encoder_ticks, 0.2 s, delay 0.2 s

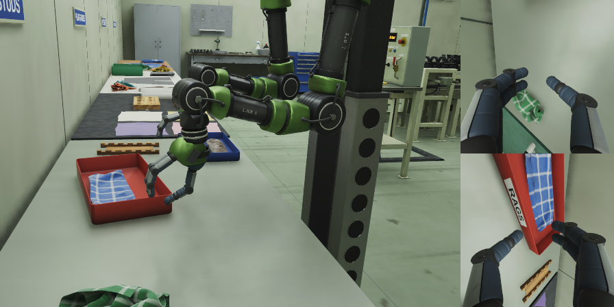R joints -14 -19 123 -2 -98 18, 438 -173 976, 71 -6 -70, 69 -6 72, 46, tips 0 -32 146, 12 31 147, -12 31 147. L joints 2 2 103 0 -110 -2, 543 231 957, 57 0 -82, -82 0 -57, 29, tips 0 24 146, 12 -23 146, -12 -23 147. Torso joints 762. Base. Camera 712 1088 1316, -35 -89 -29, -93 35 4
1892,1829,3449,2024,929,2256,46,0,-32,146,12,31,147,-12,31,147,2070,2071,3217,2049,799,2025,29,0,24,146,12,-23,146,-12,-23,147,762,0,0,2048

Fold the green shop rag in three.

1893,1829,3449,2024,929,2256,46,0,-32,146,12,31,147,-12,31,147,2070,2071,3217,2049,799,2025,30,0,24,146,12,-23,147,-12,-23,147,762,-10,119,2017
